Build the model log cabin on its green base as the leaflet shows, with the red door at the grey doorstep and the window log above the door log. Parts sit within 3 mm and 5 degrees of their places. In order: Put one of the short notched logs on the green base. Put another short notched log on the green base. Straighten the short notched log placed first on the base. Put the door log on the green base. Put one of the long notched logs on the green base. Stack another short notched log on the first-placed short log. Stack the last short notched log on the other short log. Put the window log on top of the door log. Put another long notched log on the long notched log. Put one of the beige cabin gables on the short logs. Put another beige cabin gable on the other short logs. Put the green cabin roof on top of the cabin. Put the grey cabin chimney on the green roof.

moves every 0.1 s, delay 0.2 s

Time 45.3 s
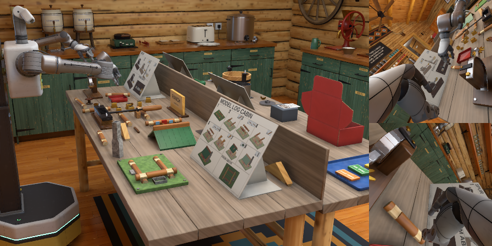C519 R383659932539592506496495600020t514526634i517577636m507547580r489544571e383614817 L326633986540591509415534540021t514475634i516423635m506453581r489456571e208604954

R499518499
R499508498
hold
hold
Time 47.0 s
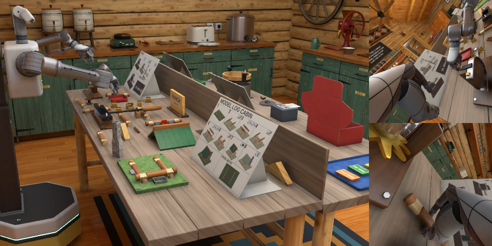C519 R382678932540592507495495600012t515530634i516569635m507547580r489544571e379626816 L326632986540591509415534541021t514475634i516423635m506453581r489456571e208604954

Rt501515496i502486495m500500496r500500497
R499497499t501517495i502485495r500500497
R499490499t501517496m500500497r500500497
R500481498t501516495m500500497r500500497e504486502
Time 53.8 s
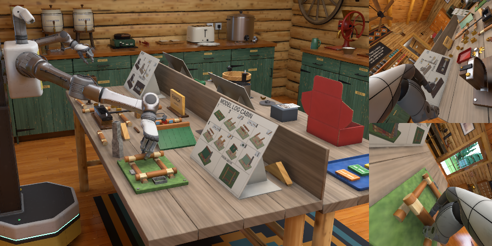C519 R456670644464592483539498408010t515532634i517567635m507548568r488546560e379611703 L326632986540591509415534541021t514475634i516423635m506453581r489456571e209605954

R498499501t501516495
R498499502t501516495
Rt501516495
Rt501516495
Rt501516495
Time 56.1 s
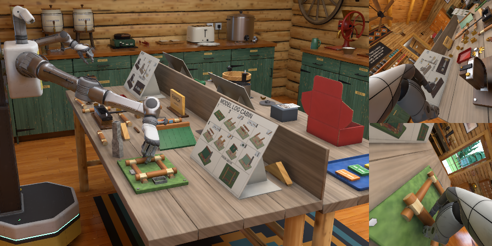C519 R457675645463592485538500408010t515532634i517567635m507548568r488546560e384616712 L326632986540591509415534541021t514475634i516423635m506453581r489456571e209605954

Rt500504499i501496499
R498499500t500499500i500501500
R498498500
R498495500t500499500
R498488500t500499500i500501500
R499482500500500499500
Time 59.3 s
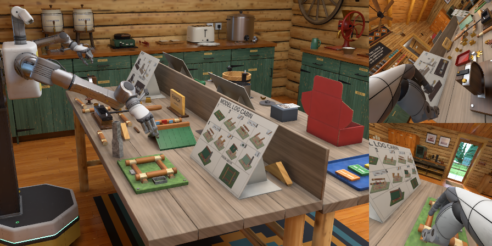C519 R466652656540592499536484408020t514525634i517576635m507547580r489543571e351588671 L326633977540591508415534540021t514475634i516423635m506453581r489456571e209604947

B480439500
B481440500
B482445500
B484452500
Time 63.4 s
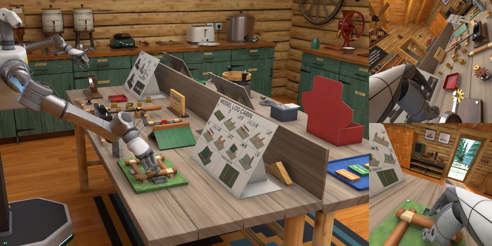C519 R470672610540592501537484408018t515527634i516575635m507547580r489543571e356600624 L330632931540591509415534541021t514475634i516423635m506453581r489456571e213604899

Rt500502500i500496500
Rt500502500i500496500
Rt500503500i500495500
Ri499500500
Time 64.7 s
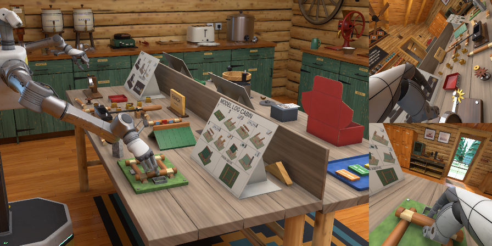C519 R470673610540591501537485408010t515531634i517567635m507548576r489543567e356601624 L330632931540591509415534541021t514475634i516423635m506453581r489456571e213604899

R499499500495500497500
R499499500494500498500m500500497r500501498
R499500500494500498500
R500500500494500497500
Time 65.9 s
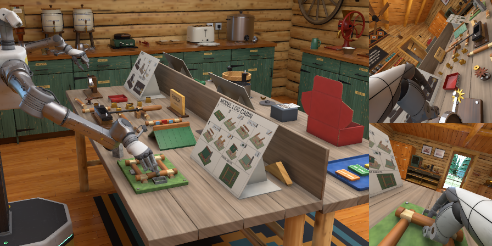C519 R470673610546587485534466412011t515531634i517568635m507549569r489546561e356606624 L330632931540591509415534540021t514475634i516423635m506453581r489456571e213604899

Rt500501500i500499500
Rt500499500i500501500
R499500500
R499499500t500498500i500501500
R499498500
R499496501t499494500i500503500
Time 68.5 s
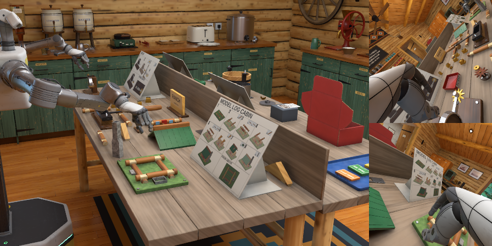C519 R454653678533594489576467444020t514525634i516576635m507546580r489544571e364600629 L330632931540591509415534541021t514475634i516423635m506453581r489456571e213605900

R487501558495487504500e528523529
R487500558495488505500e528520531
R487501558495488505500e529519536
R487500558495488504500e528517538
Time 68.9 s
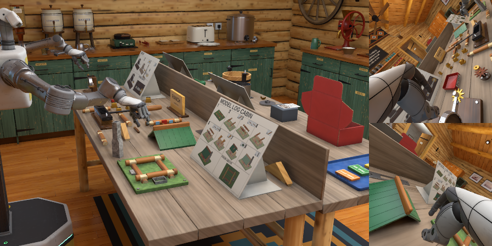C519 R449653705529595487587469463020t514525634i516576635m507546580r489544571e375609639 L330632931540591509415534540021t514475634i516423635m506453581r489456571e213604899

R487500557495488504500e527515541
R486500557494488504500e526513544
R486500558494488504500e525511547
R487500558494488503500e523508548
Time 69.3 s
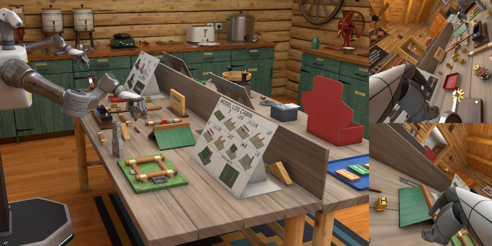C519 R443654729525595484594472481020t514525634i516576635m507546580r489544571e387616654 L330632931540591509415534540021t514475634i516423635m506453581r489456571e213604899

R487500557494488503500e520507549
R486500557494488503500e518504551
R486500557494488504500e515503552
R486500557494488503500e513499553
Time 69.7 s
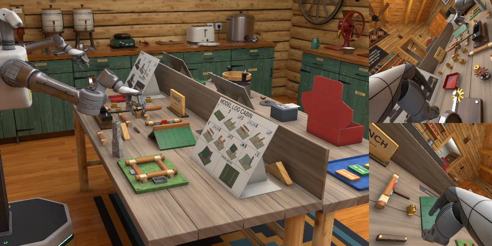C519 R438654753524595480597476500020t514525634i516576635m507546580r489544571e396620674 L330633931540591509415534540021t514475634i516423635m506453581r489456571e213604899

R486500557494488502500
R486501557494488502500
R486500557494488502500
R487500554494488501500e502492550
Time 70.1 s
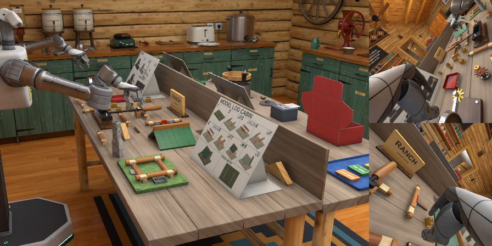C519 R432654777524594474596481518020t514525634i516576635m507546580r489544571e402620697 L330633931540591509415534540021t514475634i516423635m506453581r489456571e212604899

R488500550495489501500
R490499538496492501500
R493500524498494500500
R497499510
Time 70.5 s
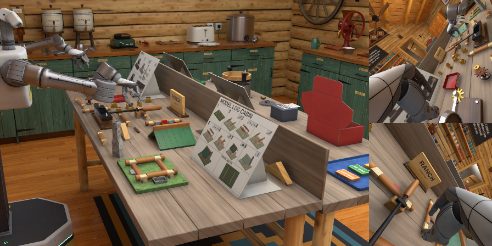C519 R428655797526592469593485533020t514525634i516576635m507546580r489544571e403618718 L330633932540591509415534540021t514475634i516423635m506453581r489456571e212604899

R499500502
hold
hold
hold
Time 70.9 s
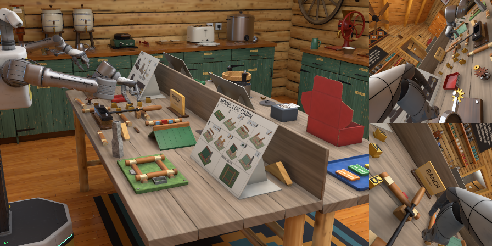C519 R426655807528591468591486540020t514525634i516576635m507546580r489544571e402617724 L330632931540591509415534541021t514475634i516423635m506453581r489456571e212604899

hold
hold
R500499497
hold
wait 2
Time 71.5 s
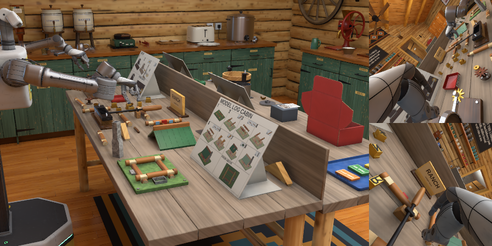C519 R426655806528591469591486540020t514525634i516576635m507546580r489544571e402617723 L330632931540591509415534540021t514475634i516423635m506453581r489456571e212604899

R499498499 L499497498
R499494499e500493502 L499494498e502494501
R499488499e500487502 L499488498e502488501
R500482499e500482502 L499482499e502482501
R499478498e500480502 L499478498e502480501
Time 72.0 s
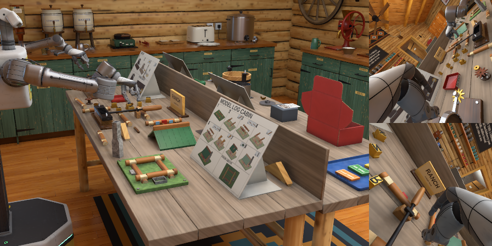C519 R426654806528591469591486540020t514525634i516576635m507546580r489544571e402616723 L330632931540591509415534540021t514475634i516423635m506453581r489456571e212604899

R500473498e500477502 L500473498e503478502
R500472499e500476502 L500471498e503477502
R500475499e500477503 L499474499e502476501
R499479499e499480502 L499479499e502478501
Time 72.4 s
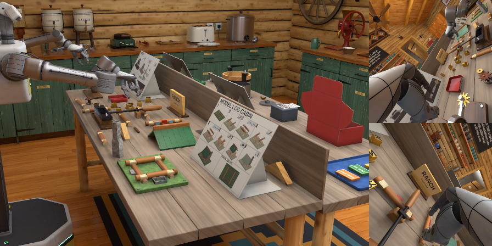C519 R426645806528591469591486540020t514525634i516576635m507546580r489544571e402608723 L330623931540591509415534540021t514475634i516423635m506453581r489456571e212596899

R499478499e499479502 L499478499e502478501
R499476499e500477502 L499476498e502476501
R499478498e500478502 L499477498e502478501
R499478498e500479502 L499477498e502479501
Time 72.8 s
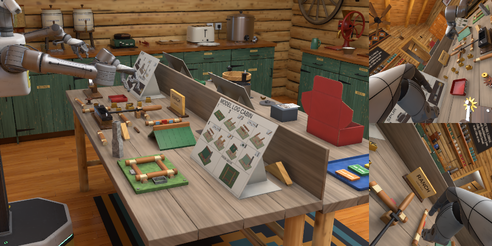C519 R426636806528591469591486540020t514525634i516576635m507546580r489544571e402599723 L330614931540591509415534540021t514475634i516423635m506453581r489456571e213587899

R500478499e499480502 L500477498e502479501
R500477499e499479502 L499477499e502477501
R499477499e499477502 L499477499e502476501
R499476498e500476502 L499476498e502475501
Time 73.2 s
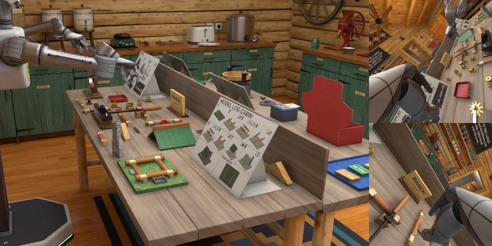C519 R426627806528591469591486540020t514525634i516576635m507546580r489544571e402590723 L330604931540591509415534540021t514475634i516423635m506453581r489456571e212578899

R499477498e500477502 L499476498e502477501
R500477498e500478502 L499476498e502478501
R500479499e499479502 L499478498e502478501
R499477499e499478502 L499478498e502477501
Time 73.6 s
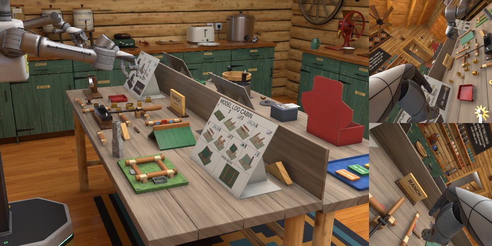C519 R426618806528591469591486540020t514525634i516576635m507546580r489544571e402581723 L330595931540591509415534540021t514475634i516423635m506453581r489456571e212568899

R499477499e499477502 L499477498e502476501
R499478498e499478502 L499477498e502476501
R499483498e499481502 L499482498e502479501
R499489498e499488502 L500488498e501486502
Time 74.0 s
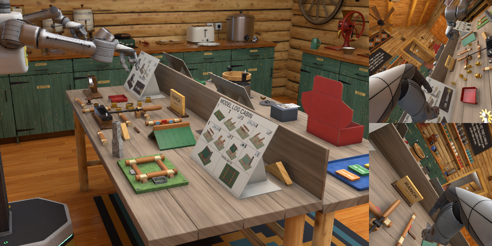C519 R426610806528591469591486540020t514525634i516576635m507546580r489544571e402571723 L330588931540591509415534540021t514475634i516423635m506453581r489456571e212559899

hold
hold
L499498499
hold
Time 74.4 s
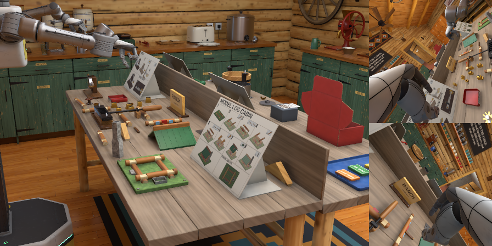C519 R426604806528591469591486540020t514525634i516576635m507546580r489544571e402566723 L330582931540591509415534540021t514475634i516423635m506453581r489456571e212553899

hold
hold
B507507500
B517518500
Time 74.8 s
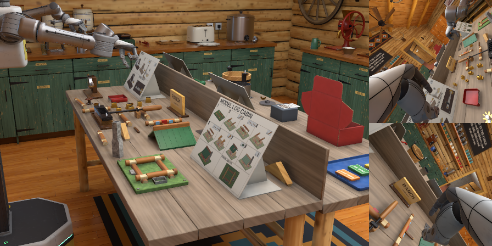C519 R426604806528591469591486540020t514525634i516576635m507546580r489544571e402566723 L330582931540591509415534540021t514475634i516423635m506453581r489456571e212554899

R501500502 B528529500
R502502506499500501500 B533534500
B533534500
B527527500
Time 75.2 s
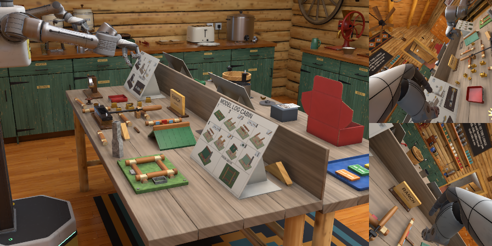C519 R429603813528591469591486540020t514525634i516576635m507546580r489544571e405566732 L332580938541591509415534541021t514475634i516423635m506453581r489456571e216553908

B516516500
hold
hold
hold
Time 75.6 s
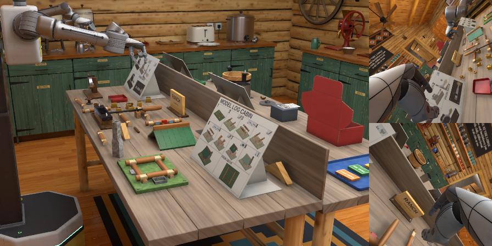C519 R436604831527591468591487540020t514525634i516576635m507546580r489544571e411566745 L340583956540591508415534540021t514475634i516423635m506453581r489456571e221554922

hold
hold
hold
hold
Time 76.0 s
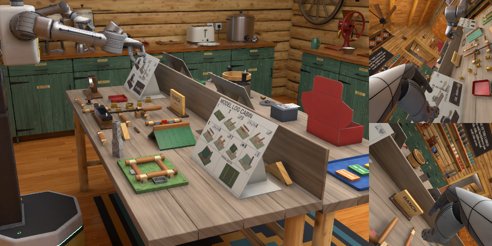C519 R435604828527591469591487540020t514525634i516576635m507546580r489544571e411566746 L339581953540591509415534541021t514475634i516423635m506453581r489456571e221554922

hold
hold
hold
R500508500
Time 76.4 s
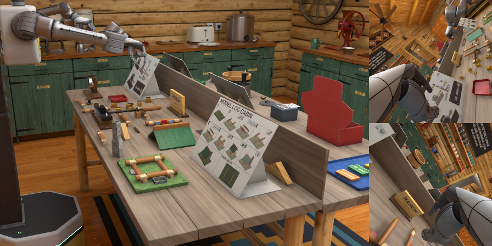C519 R435604829527591469591487540020t514525634i516576635m507546580r489544571e411566746 L339581954540591509415534541021t514475634i516423635m506453581r489456571e221554922

R500518501
R500533500
R499544499
R499553498e492525501
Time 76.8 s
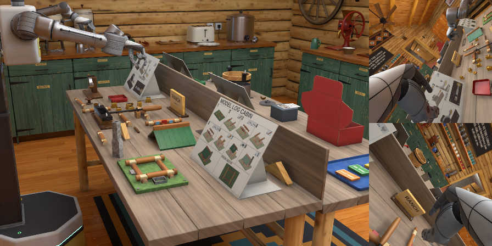C519 R435609829527591468591487540020t514525634i516576635m507546580r489544571e411568746 L339582954540591509415534540021t514475634i516423635m506453581r489456571e222554922

R499557499e490526503
R500558500e489527504
R500559501e487529505
R500559500e486528506
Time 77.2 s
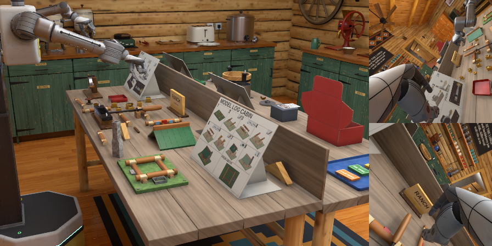C519 R435628829527591468591487540020t514525634i516576635m507546580r489544571e407578746 L339581954540591509415534541021t514475634i516423635m506453581r489456571e221554922

R499558500e485527508
R500556499e484526509
R500551500e484524509
R499538500
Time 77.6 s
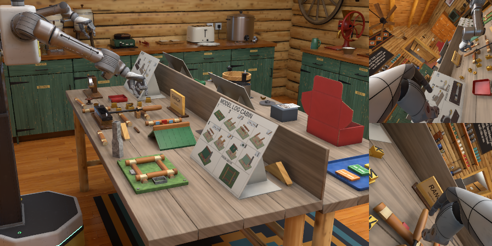C519 R435652830527591468591487540020t514525634i516576635m507546580r489544571e402589748 L339581954540591509415534540021t514475634i516423635m506453581r489456571e221554922

R499525499
R500512499
hold
hold
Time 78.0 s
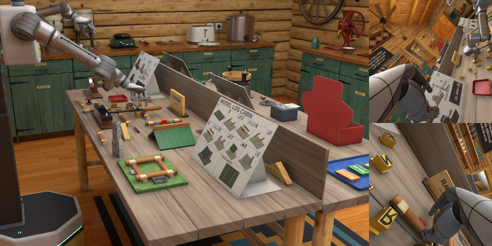C519 R435669830527591468591487540020t514525634i516576635m507546580r489544571e397597751 L339582954540591509415534540021t514475634i516423635m506453581r489456571e221554922

R499498498
hold
hold
hold
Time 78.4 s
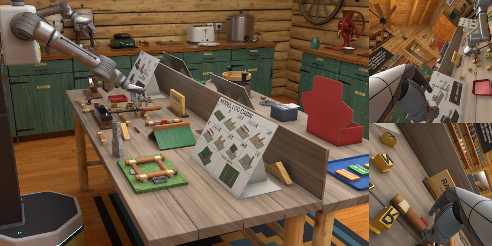C519 R435671830527591468591487540020t514525634i516576635m507546580r489544571e396598751 L339581954540591509415534540021t514475634i516423635m506453581r489456571e221554922

hold
R500499499
R500499500
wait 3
R499503498
R498507497500500499500
